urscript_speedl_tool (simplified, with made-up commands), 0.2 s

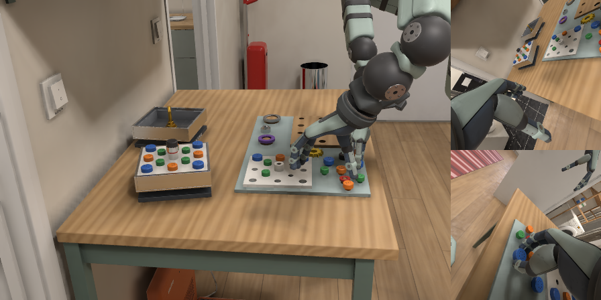R 292 524 1083, 1 100 0, -51 1 -86, 21, tips 13 24 104, 20 57 105, 5 57 105, -9 34 53. L 153 381 769, -1 100 0, 81 1 -59, 81, tips 13 10 103, 18 -89 104, 3 -89 105, -11 -90 102. Base. Camera 563, -2 40 91, 100 5 0

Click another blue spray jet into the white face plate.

right: speedl(in_tool([-0.069, 0.077, -0.069, 0.00, 0.00, 0.00]), a=5)
right: rq_move(238)
right: set_thumb([-0.004, 0.008, -0.003])
right: set_index([-0.001, -0.005, -0.005])
right: set_middle([0.000, -0.006, -0.007])
right: set_ring([0.000, 0.000, 0.000])
left: speedl(in_tool([0.000, 0.000, 0.000, 0.00, 0.00, 0.00]), a=5)
left: rq_move(0)
left: set_thumb([0.000, 0.000, 0.000])
left: set_index([0.000, 0.000, 0.000])
left: set_middle([0.000, 0.000, 0.000])
left: set_ring([0.000, 0.000, 0.000])
set_base([0.000, 0.000, 0.00])
